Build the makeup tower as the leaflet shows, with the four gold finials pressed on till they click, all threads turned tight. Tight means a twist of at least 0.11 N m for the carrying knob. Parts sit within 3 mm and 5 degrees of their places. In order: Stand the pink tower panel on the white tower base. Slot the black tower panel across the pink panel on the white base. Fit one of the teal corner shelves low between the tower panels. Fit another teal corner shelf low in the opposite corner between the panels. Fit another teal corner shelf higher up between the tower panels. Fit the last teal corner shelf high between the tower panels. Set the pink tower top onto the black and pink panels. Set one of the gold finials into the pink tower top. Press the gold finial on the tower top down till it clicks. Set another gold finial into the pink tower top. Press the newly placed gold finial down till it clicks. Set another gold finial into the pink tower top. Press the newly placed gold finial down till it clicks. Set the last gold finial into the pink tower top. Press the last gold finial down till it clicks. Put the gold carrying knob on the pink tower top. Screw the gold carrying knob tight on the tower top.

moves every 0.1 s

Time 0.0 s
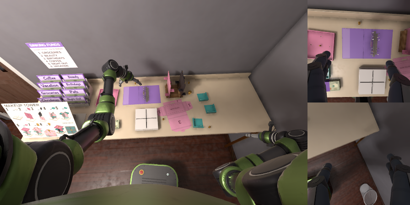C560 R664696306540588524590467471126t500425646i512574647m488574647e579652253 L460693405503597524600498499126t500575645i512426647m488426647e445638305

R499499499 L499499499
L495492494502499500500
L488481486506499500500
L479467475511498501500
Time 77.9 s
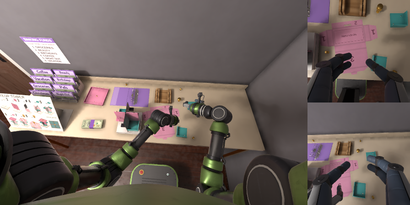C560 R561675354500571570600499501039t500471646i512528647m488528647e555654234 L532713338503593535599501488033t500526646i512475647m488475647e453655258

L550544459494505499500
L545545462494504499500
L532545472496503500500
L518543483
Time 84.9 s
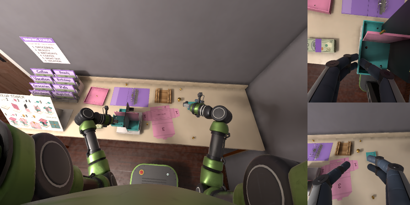C560 R561675354500571570600499501039t500471646i512528647m488528647e555654234 L433708337500596529600501494000t500508645i512493646m488492646e452654244

L500500499t500492496i500507497m500508496
hold
Lm500508497
hold
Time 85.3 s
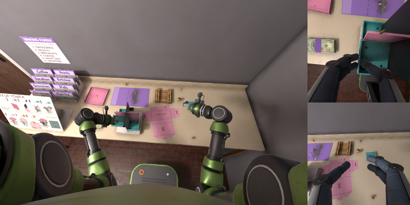C560 R561675354500571571600499501039t500471646i512528647m488528647e556654234 L433708337500595530600501494000t500509644i512493646m488492646e453654244

hold
L501500500
L502502500500500499500
L503503500
L504504500
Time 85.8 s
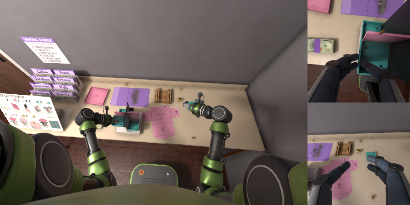C560 R561675354500571571600499501039t500471646i512528647m488528647e556654234 L433709337501596530600501494000t500509644i512493646m488492646e452654244

L504505500501500499500
L503506500
L502506500
L501506500
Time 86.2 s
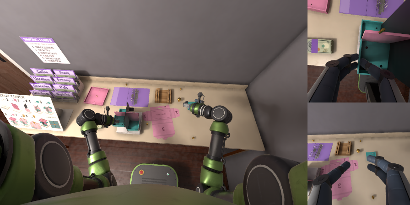C560 R561675354500571571600499501039t500471646i512528647m488528647e556654234 L434711338502595530600500494000t500509644i512493646m488492646e452654244

L501506499
L500506499
L500506499
L500507499
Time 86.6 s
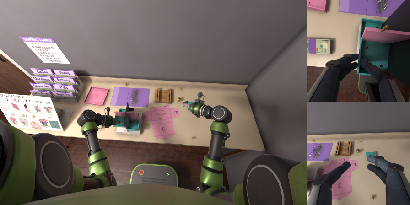C560 R561675354500571571600499501039t500471646i512528647m488528647e556654234 L434713338502595530600500494000t500509644i512493646m488492646e452654244

hold
L500503499
L500501499
hold
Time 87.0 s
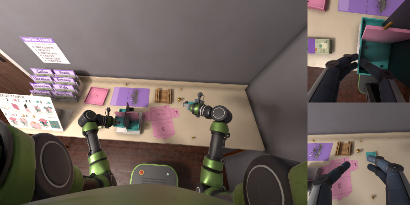C560 R561675354500571571600499501039t500471646i512528647m488528647e556654234 L434714338502595530600500494000t500509644i512493646m488492646e452654244

Lt500491496m500509496
L500499499t500489496i500509496m500510496
Lm500510495
Lt500489495
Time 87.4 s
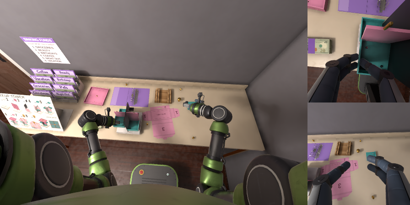C560 R561675354500571570600499501039t500471646i512528647m488528647e556654234 L434714338502595530600500494000t500509645i512493646m488492646e452654244

Li500510496
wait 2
Lt500492497i500507497m500508497
L500499499t500494498i500506498m500506498
L500497499t500498499i500502499m500502499
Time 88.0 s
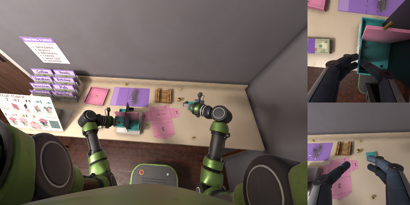C560 R561675354500571571600499501039t500471646i512528647m488528647e556654234 L434714338502595530600500494000t500509645i512492646m488492646e452654244

Lt500501500i500499500m500499500
L500497499t500502500i500498500m500498500
Lt500503500i500497500m500497500
Lt500504500i500496500m500496500
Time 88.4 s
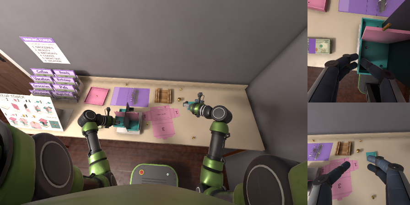C560 R561675354500571571600499501039t500471646i512528647m488528647e556654234 L434713338502595530600500494004t500511645i512490647m488490647e452654244

Lt500508500i500491500m500491500
hold
Lt500505500
Li500497500
